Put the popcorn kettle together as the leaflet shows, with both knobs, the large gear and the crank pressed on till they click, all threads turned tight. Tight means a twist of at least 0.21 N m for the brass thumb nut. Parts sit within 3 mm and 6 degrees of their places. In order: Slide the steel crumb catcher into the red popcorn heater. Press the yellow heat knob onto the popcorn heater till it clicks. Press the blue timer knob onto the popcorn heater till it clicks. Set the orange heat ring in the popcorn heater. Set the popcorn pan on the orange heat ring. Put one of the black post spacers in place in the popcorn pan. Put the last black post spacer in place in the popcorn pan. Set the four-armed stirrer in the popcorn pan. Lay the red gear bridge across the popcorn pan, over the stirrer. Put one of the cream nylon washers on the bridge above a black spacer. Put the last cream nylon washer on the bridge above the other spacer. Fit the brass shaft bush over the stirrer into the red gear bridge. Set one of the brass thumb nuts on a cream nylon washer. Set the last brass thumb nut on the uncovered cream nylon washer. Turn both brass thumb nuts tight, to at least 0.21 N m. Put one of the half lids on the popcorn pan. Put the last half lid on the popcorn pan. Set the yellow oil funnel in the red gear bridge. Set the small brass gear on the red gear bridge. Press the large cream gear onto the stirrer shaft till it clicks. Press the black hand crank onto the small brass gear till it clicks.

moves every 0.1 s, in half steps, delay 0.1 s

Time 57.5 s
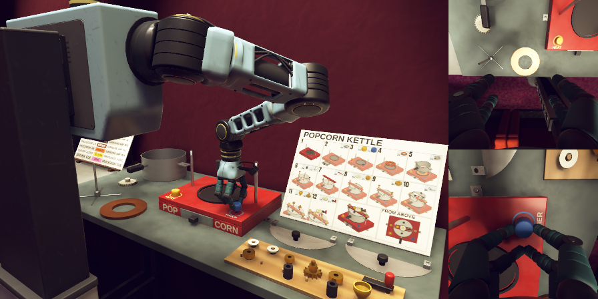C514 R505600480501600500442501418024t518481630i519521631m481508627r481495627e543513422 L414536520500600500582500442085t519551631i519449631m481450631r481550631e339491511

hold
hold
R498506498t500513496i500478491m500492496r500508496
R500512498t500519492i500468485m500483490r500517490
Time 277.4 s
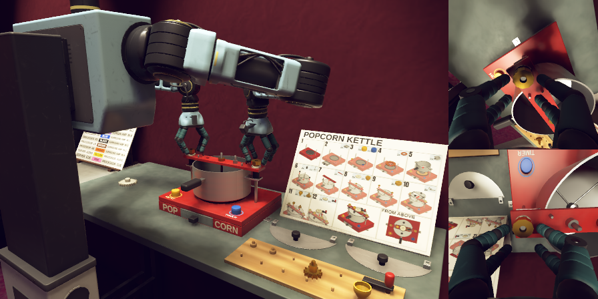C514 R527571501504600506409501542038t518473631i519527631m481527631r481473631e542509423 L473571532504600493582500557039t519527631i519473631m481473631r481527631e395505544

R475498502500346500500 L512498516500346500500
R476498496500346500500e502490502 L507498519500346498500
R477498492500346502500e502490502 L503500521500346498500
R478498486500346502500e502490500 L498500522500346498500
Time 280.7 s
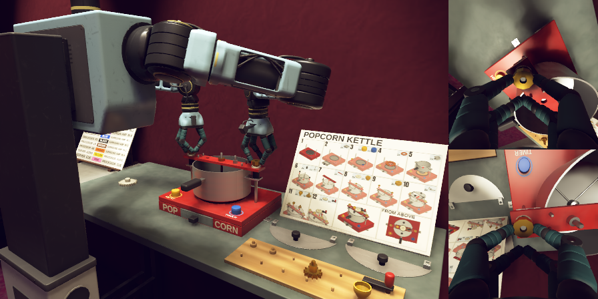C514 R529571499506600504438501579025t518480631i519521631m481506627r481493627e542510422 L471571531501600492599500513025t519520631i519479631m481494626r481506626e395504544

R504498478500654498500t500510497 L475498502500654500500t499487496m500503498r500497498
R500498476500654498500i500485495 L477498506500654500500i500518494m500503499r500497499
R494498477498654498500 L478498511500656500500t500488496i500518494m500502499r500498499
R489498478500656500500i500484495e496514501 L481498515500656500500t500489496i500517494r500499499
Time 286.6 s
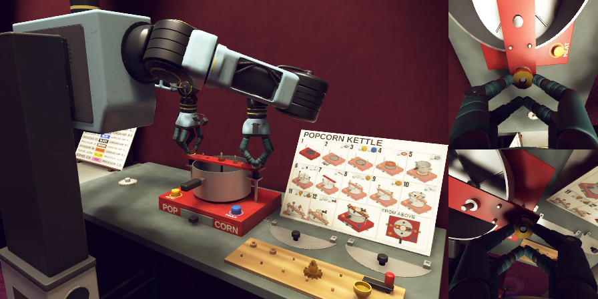C514 R524571492497600492595501469023t518481630i519520631m481506626r481495625e540516421 L467571539494600506425500434024t519519631i519479631m481494626r481506626e396499544

R485498508500602500500t501515495i500476491m500493498r500507498 L513498504500602500500t499489496m500502499r500498499
R489498506500582500500t501514495i500477491m500494498r500505498 L510498502500582500500i500517494m500501500r500499500
R491498503500552498500t501513496i500479493m500496499r500504499 L506498501500552500500t499487496i500519493m500503499r500496499
Rt501512496i500481493m500497499r500502499 Lt499485495i501521492m500506498r500494498
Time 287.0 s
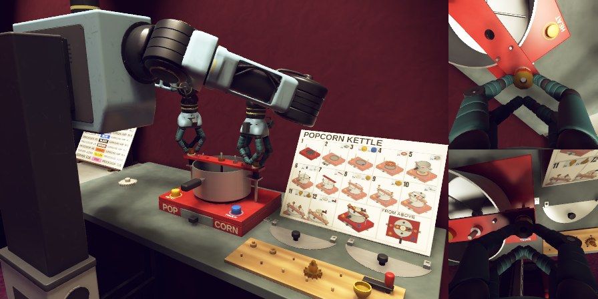C514 R522571493493600495565501424024t517480631i519521631m481507627r481495626e539518421 L470571539498600508401500483024t520520631i519480631m481493626r481507626e396498544

Rt501511497i499483494m500499500r500501500 L499498506500512500500i501520492m500506497r500494497
R498498502500506500500t501510497i499485495m500501500r500499500 Lt499487496i501519493m500505498r500496498
Rt501509498i499486496m500502501r500498501 Li501518493m500503498r500497498
Ri499487496m500502501r500497501 L497498506t499488496i501517494m500502499r500498499
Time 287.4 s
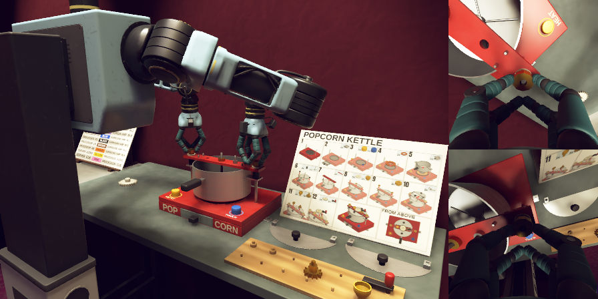C514 R521571493493600495561500421025t518480631i519521631m481508627r481494627e539518421 L470571539499600508401499489023t520520631i519480631m481494626r481506626e397498544

Rt501506499i499491498r500498501 Lt499491497i501512496m500501499r500499499
Rt500502499i500497499m500500499r500501500 Lt500497499i500504499m500501500r500499500
Rt500499500i500501500r500500499 Lt500501500i500499500m500499500r500501500
Rt500497500i500503500m500502500r500498500 Lt500503500i500497500m500497500r500503500
Rt500495500i500505500m500505501r500495500 L497498504500498500500t499505500i500495500m500495500r500505500
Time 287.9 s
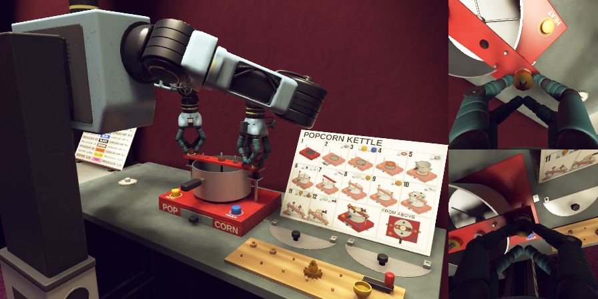C514 R522571494493600495561501421029t517478632i519523632m481509627r481492627e539518421 L470571539499600508401500489027t520522631i519478631m481492627r481507627e397498544

R498500500t501491499i500508499m500514502r500485502 Lt499508500i500491500m500486503r500515503
Rt501495499i500506499m500515503r500484503 Lt499508500i500493500m500484504r500516504
Rt501498500i500502500m500513503r500486503 Lt499503500i500497500m500486504r500514504
Ri500499500m500508502r500491502 Lt499499500m500491502r500509502
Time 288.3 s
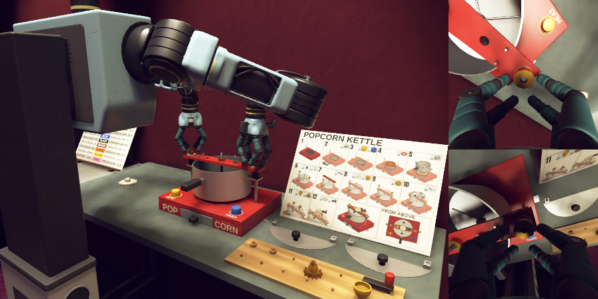C514 R522571494493600495561500421043t518471631i519529631m481521630r481479630e539518421 L470571540498600508401499488043t519530631i519471631m481480629r481520629e396498544

Rm500505501 Li500501500m500495501r500505501
Rt500501500 Lr500503500
R498488498500498500500 L496490499500498498500
R501468494502492500500r500499500 L492472499500492498500m500499500
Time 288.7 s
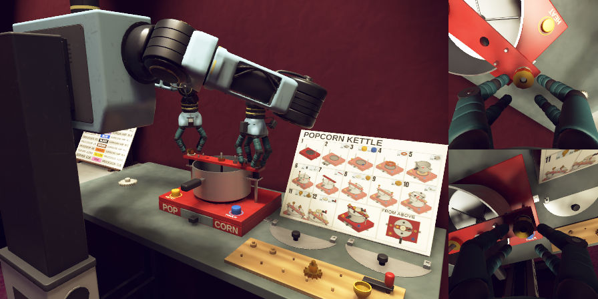C514 R522570494493600495561500421040t519472631i519528631m481527631r481473631e539518421 L470570540499600508401500488040t518528631i519471631m481473631r481527631e396498544

R509454485502482500500 L484458499500480498500m500499500r500501500
R518452475504466501500 L471452501498464498500
R532468457504444501500 L457458503499442496500
R546488441506420501500 L442470507497420493500
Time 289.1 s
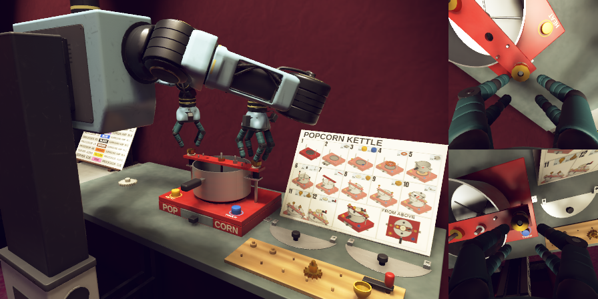C514 R525564490494600496575502434040t519472631i519528631m481528631r481472631e541515418 L465564540499600508405502468040t518528631i519471631m481472631r481528631e392495546

R559514427508400501500 L430482509497402493500
R567544416508386499500 L421490509495390493500
R569570412508382499500 L417494509495384493500
R570588410508380499500 L414496508495380493500e419498499
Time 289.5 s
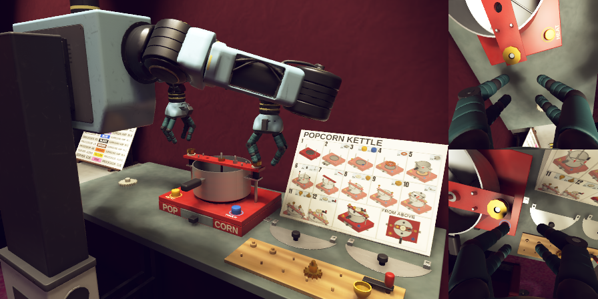C514 R535571478495600497599504486040t519472631i519528631m481528631r481472631e542512404 L454562541500600505438504422040t518528631i519471631m481472631r481528631e380495547

R569598412506382499500 L414498508495378495500
R567604412506382499500 L413498510495378495500
R567604416507384497500 L415498508494382497500
R564602417507388497500 L419498509496388497500
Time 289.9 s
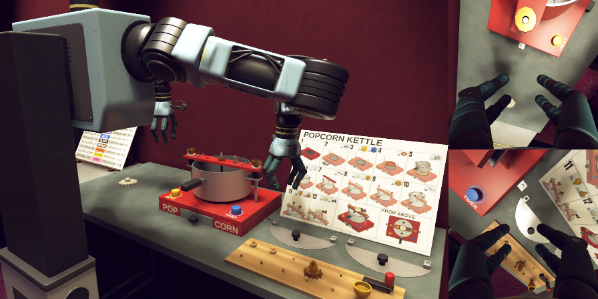C514 R545585466497600498592504540040t519472631i519528631m481528631r481472631e541510394 L443562543500600503489503401040t518528631i519471631m481472631r481528631e367495545

R557590426505400497500 L430498507496402499500
R547574437503418496500 L442498507496418499500
R534552455503440496500 L459498503498442500500
R519530473 L475498502498466502500
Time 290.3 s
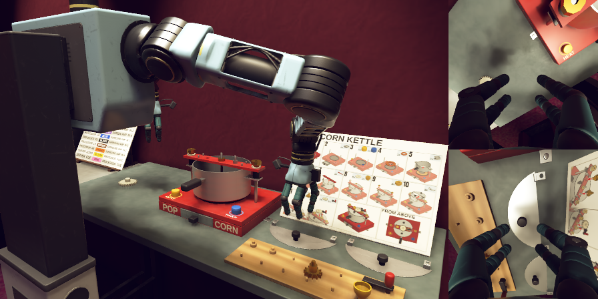C514 R553598456499600499563502577040t519472631i519528631m481528631r481472631e539509389 L433562544500600501536501407040t518528631i519471631m481472631r481528631e357495543

hold
hold
hold
hold
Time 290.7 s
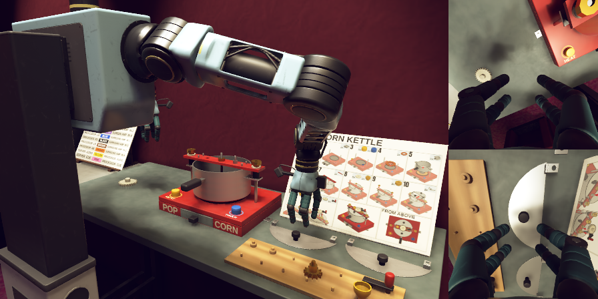C514 R554599455499600500558501582040t519472631i519528631m481528631r481472631e539509388 L432562544499600500542501409040t518528631i519471631m481472631r481528631e356495543

hold
R498516500t500503499i500495499m500496499r500504499
R496534501500500498500t500509498i500487497m500487497r500513497
R496556501t500504499i500494499m500494499r500506499
R496564501t500509498i500486496m500486496r500514497e500526522
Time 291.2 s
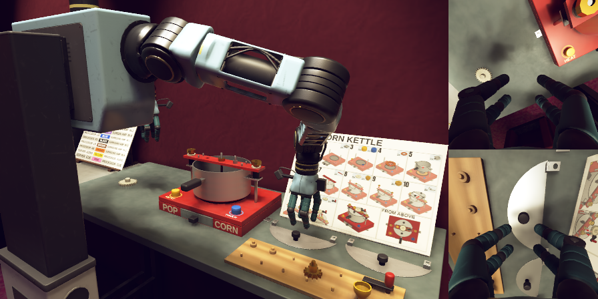C514 R554605455500600500558501582026t519478630i519520630m481520629r481480629e539511390 L432562544499600500542501409040t518528631i519471631m481472631r481528631e356495543

R498560498t500496502i500505502m500506502r500494502 Le500494502
R498548498m500507502r500493502
R498530498t500494501i500509502
Rt500498500
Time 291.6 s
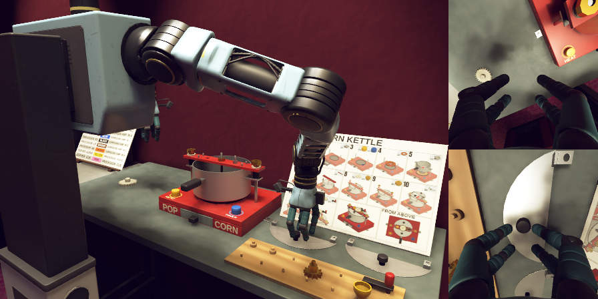C514 R554612455500600500558500582033t519475631i519524631m481524631r481476631e539515392 L432562544499600500542501409040t518528631i519471631m481472631r481528631e356495543

L498500498
hold
hold
Rt500506500i500494500m500494500r500506500
Rt500503499i500497499m500497499r500503499
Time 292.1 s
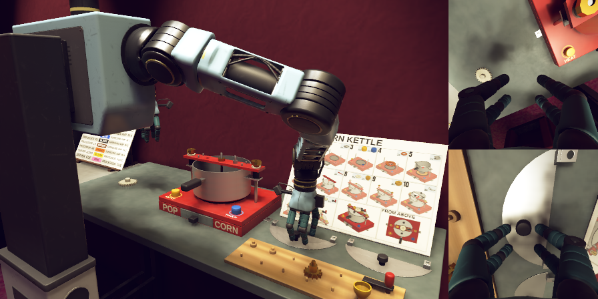C514 R554613455500600500558500582033t519476631i519525631m481525631r481475631e539516393 L432562544499600500542501409040t518528631i519471631m481472631r481528631e357495543

Rt500509497i500486496m500485496r500515496
Rt500505500i500496500m500495500r500505500
Rt500503501
Rt500496502i500505502m500499502r500501502
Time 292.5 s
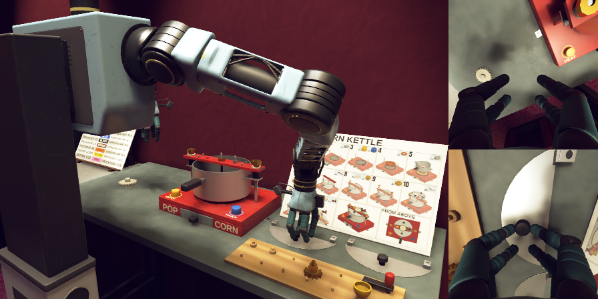C514 R554613455500600500558500582021t519482631i519519630m481517631r481483630e539516393 L432562544499600500542501409040t518528631i519471631m481472631r481528631e357495543

Rt500503499i500493498m500493498r500507498
Rt500514494i500478491m500479490r500521490
Rt500523489i500467482m500469482r500531482
R498494500t500522490i500469483
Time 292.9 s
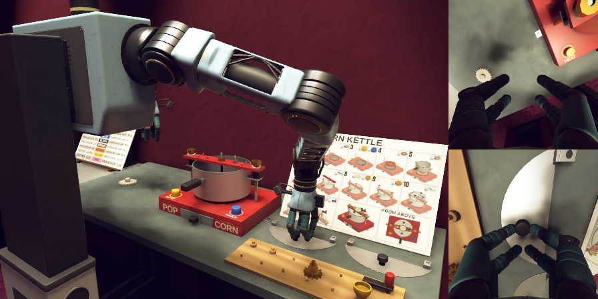C514 R554613455500600500558500582016t519483630i519515630m481505626r481495626e539516393 L432562544499600500542501409040t518528631i519471631m481472631r481528631e357495543

R498476500i500469483m500479488r500521488
R498452500
R498418500
R498390500m500479487
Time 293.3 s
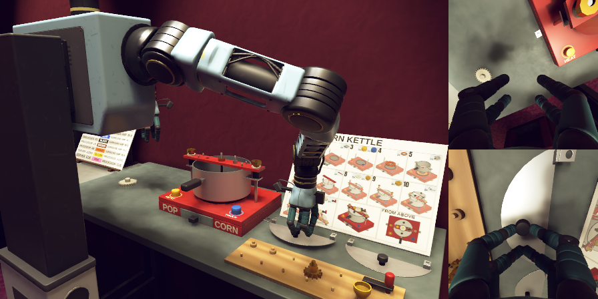C514 R554607455500600500558500582015t519484629i519516630m481505627r481495627e539513391 L432562544499600500542501409040t518528631i519471631m481472631r481528631e357495543

R498368500
R498356500
R498352502
R498354502500498500500
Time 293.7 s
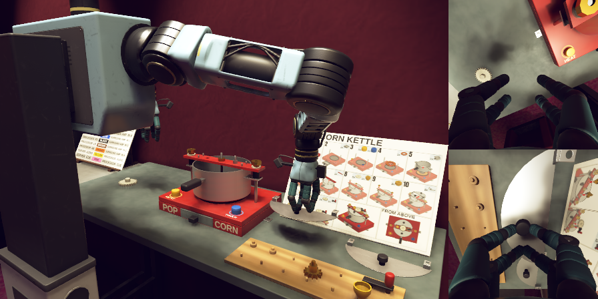C514 R554587455501600500558500582015t519484629i519516630m481505627r481495627e539505385 L432562544499600500542501409040t518528631i519471631m481472631r481528631e357495543

R493370507500492502500
R488388514500482502500e501474496
R479414529500466502500e508488515
R470438544500450500500t500519492m500480487r500520487
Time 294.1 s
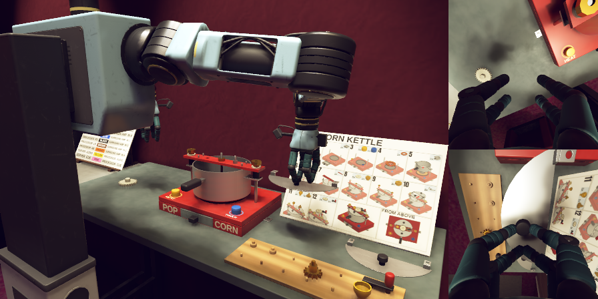C514 R553569457500600500551500586015t519484629i519516630m481505627r481495627e539499383 L432562544499600500542501409040t518528631i519471631m481472631r481528631e357494543

R460458560500428500500
R449470575500412500500
R443476586500400500500
R438478591500394502500
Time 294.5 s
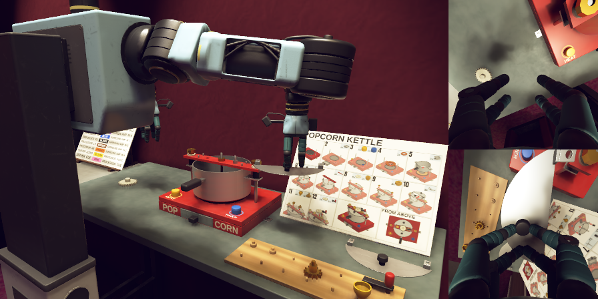C514 R546563467500600500512500599015t519484630i519515630m481505627r481495627e542503391 L432562544499600500542501409040t518528631i519471631m481472631r481528631e357494543

R438480593500392500500
R436484593502390500500
R436488593502390500500
R436490593502390502500
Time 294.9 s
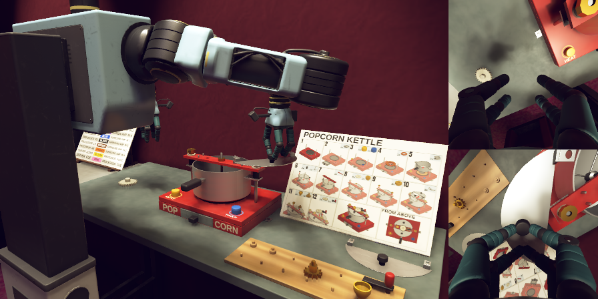C514 R536561484500600500449500586015t519484630i519515630m481505627r481495627e543508405 L432562544499600500542501409040t518528631i519471631m481472631r481528631e357494543

R436492591502390500500e495512605
R436492593502390500500t500519492i500470484m500481488r500519488
R436492591502390500500
R436494591502390500500
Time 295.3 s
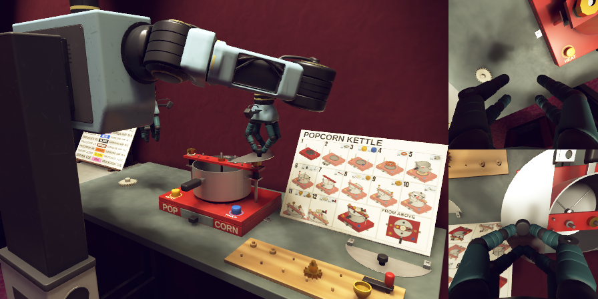C514 R526560498499600500410499544015t519484630i519515630m481505627r481495627e542510421 L432562544499600500542501409040t518528631i519471631m481472631r481528631e357494543

R436494591502390500500
R438496593502390500500
R438496593502390500500
R438496591502390500500
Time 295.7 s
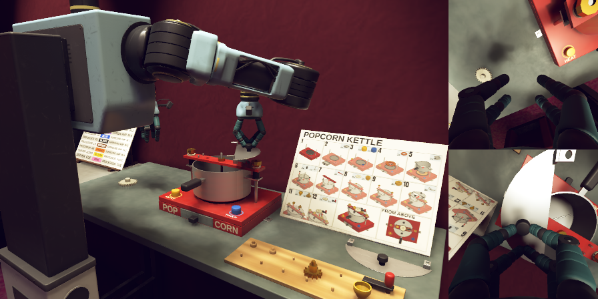C514 R518559511499600499400499494015t519484630i519515630m481505627r481495627e537510437 L432562544499600500542501409040t518528631i519471631m481472631r481528631e357494543

R438498591502390500500
R439498587502394500500
R444502580502402500500
R452508569504416501500
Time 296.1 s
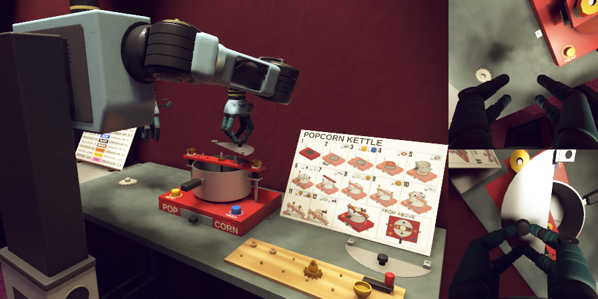C514 R509559525499600498419498441015t519484630i519515630m481505627r481495627e529509451 L432562544499600500542501409040t518528631i519471631m481472631r481528631e357494543

R463524553504434501500
R474538536504454499500
R485550520502472498500e476508520
R492552509502484498500e484512512
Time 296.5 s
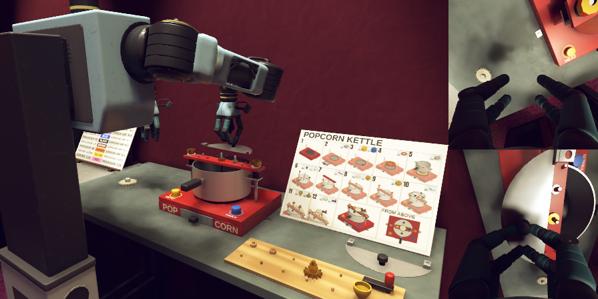C514 R503565532500600499441499419015t519484630i519515630m481505627r481495627e523509458 L432562544499600500542501409040t518528631i519471631m481472631r481528631e357494543

R498538502
hold
hold
hold
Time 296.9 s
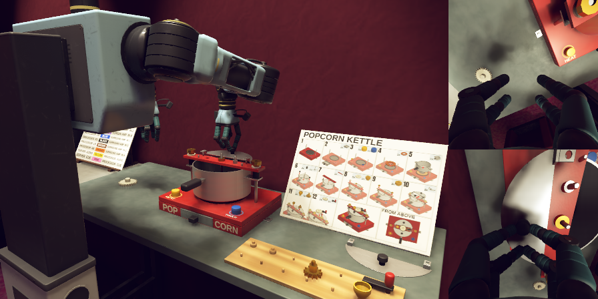C514 R503569533500600499443499418015t519484630i519515630m481505627r481495627e522510459 L432562544499600500542501409040t518528631i519471631m481472631r481528631e357494543

hold
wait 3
R503498494
hold
hold
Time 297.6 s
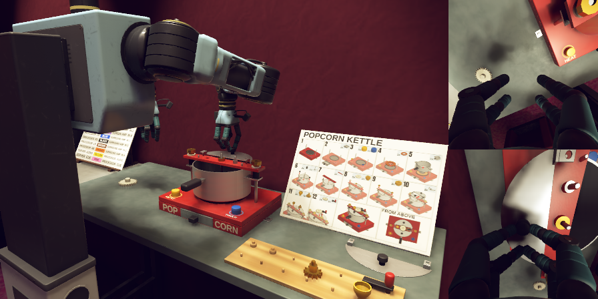C514 R503569533500600499443499418015t519484630i519515630m481505627r481495627e522511458 L432562544499600500542500409040t518528631i519471631m481472631r481528631e357494543

hold
hold
Rt500518493i500470483
R500496498
R500500498
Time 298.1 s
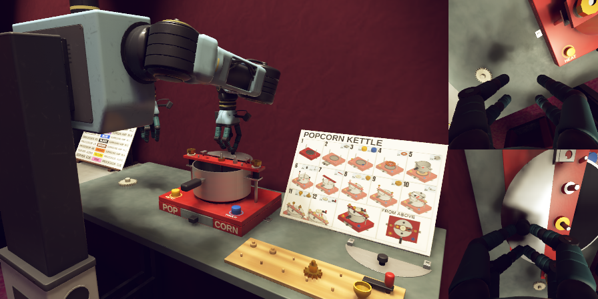C514 R503569533500600499443499418016t519484630i519515630m481505627r481495627e522511458 L432562544499600500542500409040t518528631i519471631m481472631r481528631e357494543

R500504498
R499510496i500471484m500482489r500518489
R499512496t500517493m500483490r500517490
R501514496i500472484
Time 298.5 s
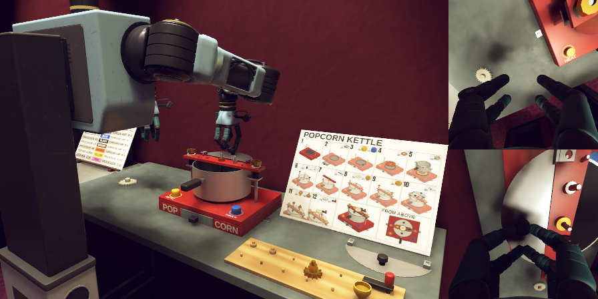C514 R503571533500600499443499418016t519484630i519515630m481505627r481495627e522511458 L432562544499600500542501409040t518528631i519471631m481472631r481528631e357494543

R501512496r500516490
hold
R500504498
hold
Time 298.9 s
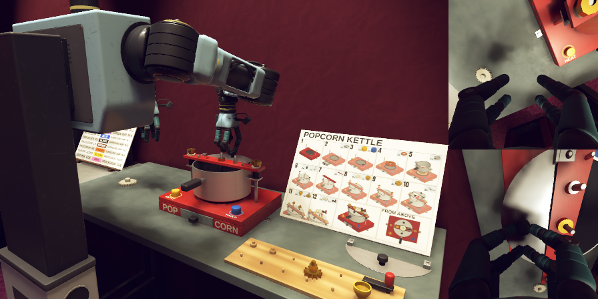C514 R503572533500600499443499418016t519484630i519515630m481505627r481495627e522512458 L432562544499600500542501409040t518528631i519471631m481472631r481528631e357494543

hold
hold
R501500496
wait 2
R499500496
Rt500512496i500478490m500487493r500512493
Rt500504499i500492497m500496498r500504498
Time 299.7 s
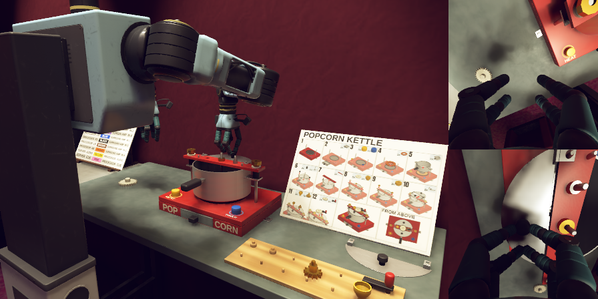C514 R503573533500600499443499418016t519483630i519515630m481505627r481494627e522512458 L432562544499600500542501409040t518528631i519471631m481472631r481528631e357494543

Rt500499500i500501500m500501500r500499500
Rt500497500i500503500m500503500r500497500
Rt500495500i500505500m500505500r500495500
Rt500491500i500509500m500514502r500487502
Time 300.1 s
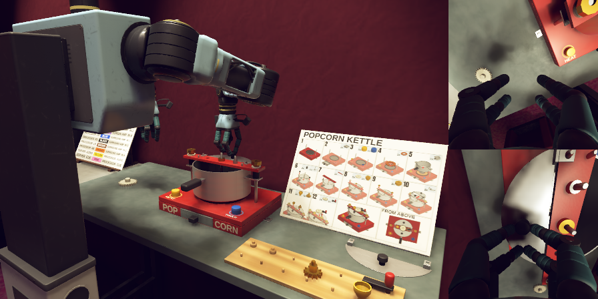C514 R503573533500600499443499418022t519480630i519519630m481508627r481492627e522512458 L432562544499600500542501409040t518528631i519471631m481472631r481528631e357494543

Rt500494501i500507501m500515503r500485503
Rm500513503r500487503
Rm500508502r500492502
R501496496t500501500r500495501
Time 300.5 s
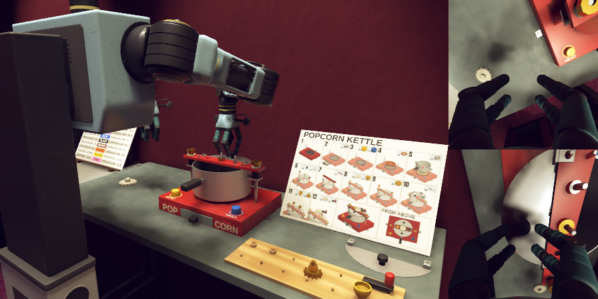C514 R503573533500600499443499418035t519474631i519525631m481523631r481477630e522512458 L432562544499600500542501409040t518528631i519471631m481472631r481528631e357494543

R505478493500504500500
R510460488500508500500m500502500
R520452475500518500500
R533456459500532500500
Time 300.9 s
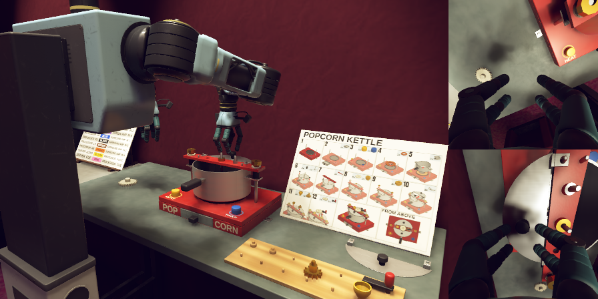C514 R505567531500600500439500421034t519475631i519525631m481525631r481475631e524511457 L432562544499600500542500409040t518528631i519471631m481472631r481528631e357494543

R555468436500550500500
R573480417500568500500
R588488399498582500500
R598494389498592500500
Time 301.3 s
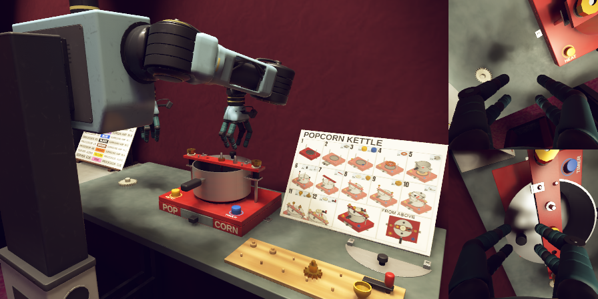C514 R516564519500600500415500447034t519475631i519525631m481526631r481475631e532510446 L432562544499600500542500409040t518528631i519471631m481472631r481528631e356494543

R603496383498596500500e556496384
R603498381498598500500
R603504381498598500500
R603514381498596500500
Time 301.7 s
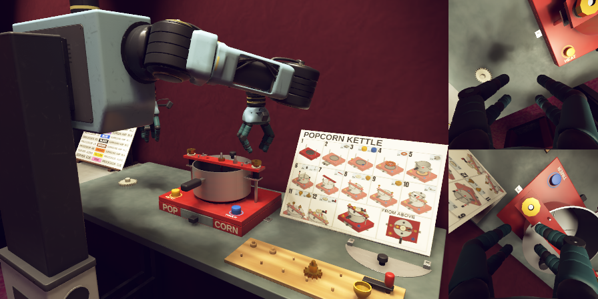C514 R532564502500600500400500495034t519475631i519525631m481526631r481475631e541510428 L432562544499600500542500409040t518528631i519471631m481472631r481528631e357494543

R601526383498596500500
R600538385498594500500
R598546387498592500500
R596548388500592498500
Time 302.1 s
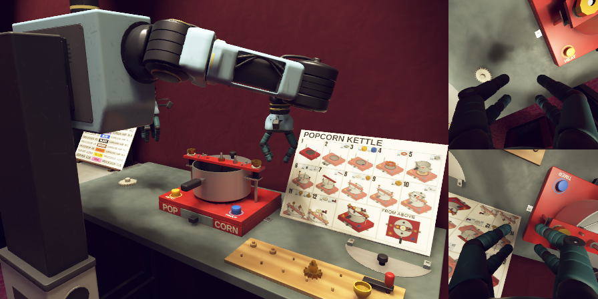C514 R547570485500600500410500544034t519475631i519525631m481526631r481475631e543509410 L432562544499600500542500409040t518528631i519471631m481472631r481528631e357494543

R595550390500592498500
R595550390500592498500
R595550390498590498500
R596550388498590498500
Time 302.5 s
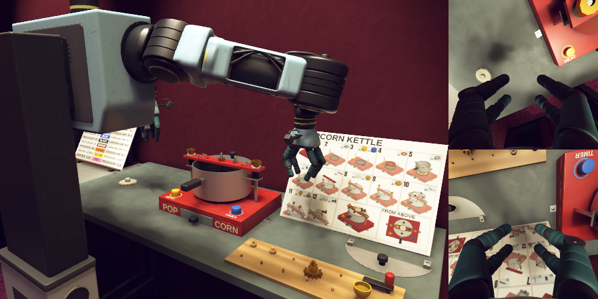C514 R562578468500600500441500581034t519475631i519525631m481526631r481475631e542508397 L432562544499600500542501409040t518528631i519471631m481472631r481528631e357494543

R596550388498590498500
R595550390500592498500
R595550390500592498500
R595550390500592498500
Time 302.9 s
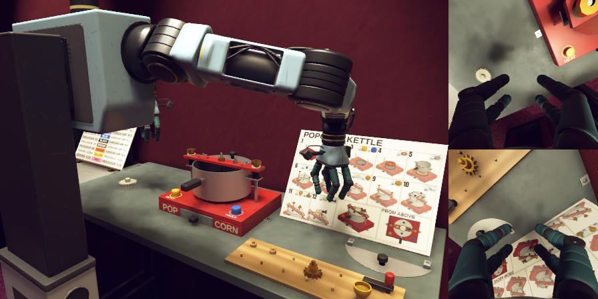C514 R577586452500600499486501599034t519475631i519525631m481526631r481475631e541506390 L432562544499600500542501409040t518528631i519471631m481472631r481528631e357494543

R595550390500590498500
R595550390498590498500e500506502
R591548393498586498500
R585544401498582498500
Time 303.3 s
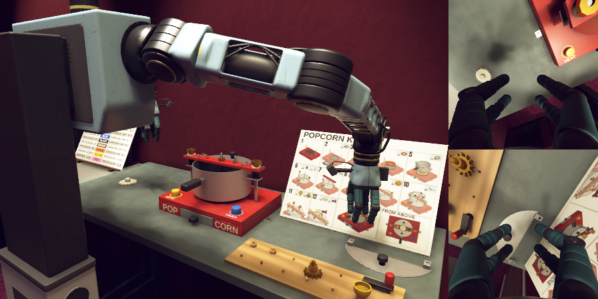C514 R592594435499600499533501594034t519475631i519525631m481526631r481475631e540507389 L432562544499600500542501409040t518528631i519471631m481472631r481528631e357494543

R573536417499570496500
R556528434501556496500
R534516457501534496500
R516508478500518498500
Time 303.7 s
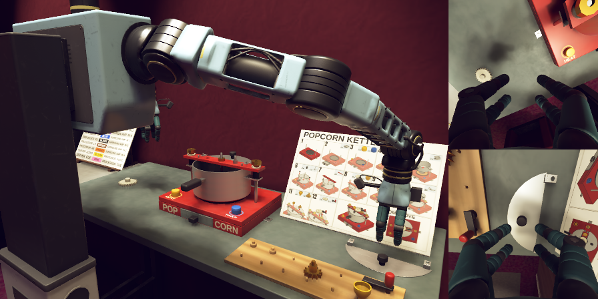C514 R601599425500600499558500581034t519475631i519525631m481526631r481475631e540510392 L432562544499600500542501409040t518528631i519471631m481472631r481528631e357494543

hold
hold
R498498500
hold
R496500499
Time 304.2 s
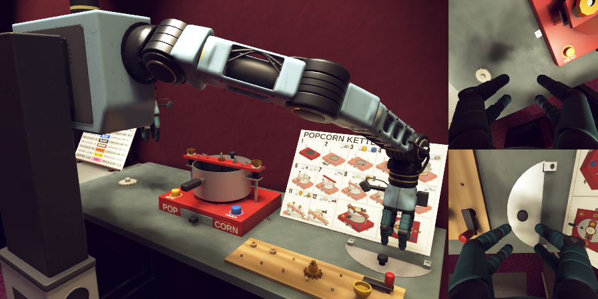C514 R602599425500600499560500580034t519475631i519525631m481526631r481475631e540510392 L432562544499600500542501409040t518528631i519471631m481472631r481528631e357494543

R494516499
R492534501
R492554501
R494564499
R496562499
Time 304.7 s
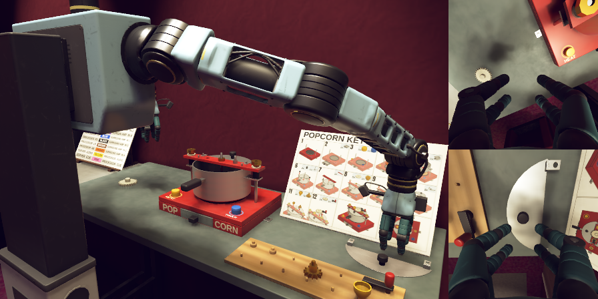C514 R601604425500600499560501580034t519475631i519525631m481526631r481475631e540514395 L432562544499600500542501409040t518528631i519471631m481472631r481528631e357494543

R496550499
R496532499
hold
hold
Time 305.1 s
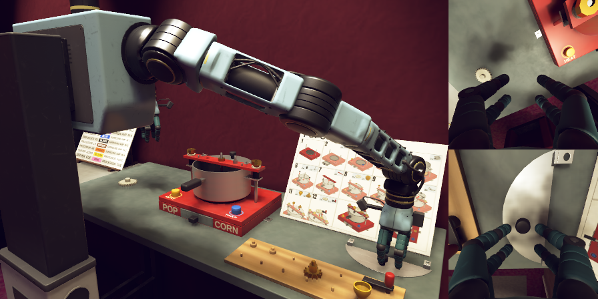C514 R601612425500600499560501580034t519475631i519525631m481526631r481475631e539519400 L432562544499600500542501409040t518528631i519471631m481472631r481528631e357494543

hold
hold
hold
R498498500502500500500
Rt500511500i500489500m500489500r500511500
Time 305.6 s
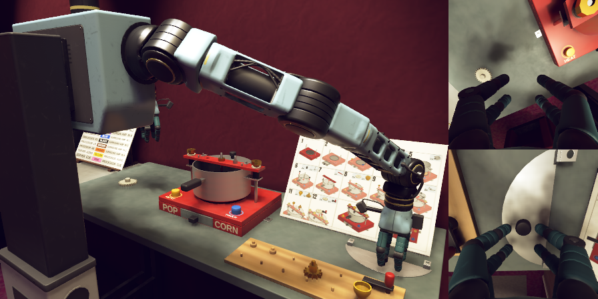C514 R601613425500600499560500580034t519475631i519525631m481526631r481475631e539519400 L432562544499600500542501409040t518528631i519471631m481472631r481528631e357494543

Rt500506498i500491498m500492498r500508498
Rt500504500i500496500m500497500r500503500
Rt500504500i500495500m500496500r500504500
Rt500503501i500501501
